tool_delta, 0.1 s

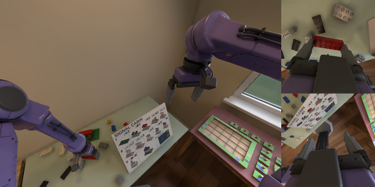R 158 251 261, 0 100 0, 99 0 11, 94. L -319 684 193, 1 100 0, 100 -1 -5, 89. Base. Camera 769, 0 65 76, 100 0 0

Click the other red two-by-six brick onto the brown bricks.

R500500500500500500500 L567443491500500478490
